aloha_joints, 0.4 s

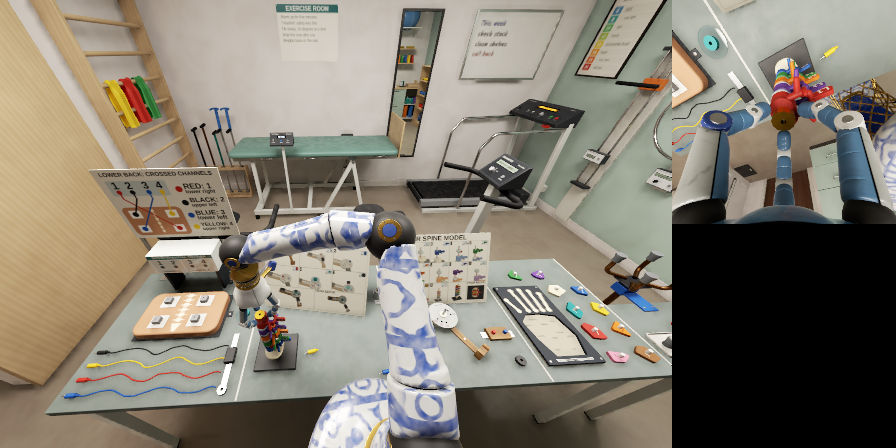R joints 10 53 79 101 -55 74 -126, 408 304 254, 1 1 -100, -88 -47 -1, 36, tips 0 -26 147, 23 13 146, -23 13 147. Torso joints 574. Base. Camera 26 138 852, 78 -12 -61, -15 -99 0
[0.168, 0.922, 1.372, 1.763, -0.952, 1.284, -2.194, 0.26, 0.000, -0.026, 0.147, 0.023, 0.013, 0.146, -0.023, 0.013, 0.147, 0.574, 0.000, 0.000, 0.000]

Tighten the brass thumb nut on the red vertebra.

[0.184, 1.024, 1.472, 1.760, -1.048, 1.377, -2.885, 0.17, 0.000, -0.022, 0.146, 0.017, 0.010, 0.146, -0.018, 0.011, 0.146, 0.574, 0.000, 0.000, 0.000]
